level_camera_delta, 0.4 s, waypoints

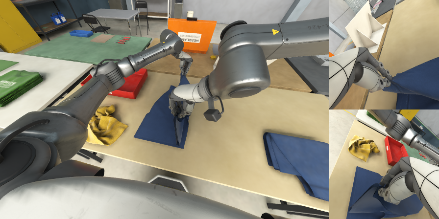R 53 331 238, 0 100 0, -78 0 62, 0, tips 18 44 133, 23 61 136, 6 59 135, -11 54 131. L 129 420 637, 0 100 0, -93 0 -36, 0, tips 17 -43 135, 27 -54 136, 2 -54 136, -11 -49 130. Base. Head 13 52. Camera 585, 0 79 62, 100 0 0

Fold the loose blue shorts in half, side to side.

R537484493500500501500t503527487i498481492m500490495r500501501 L537484493500500501500t504467484i493518491m503512493r500498501 B500500500 E499500
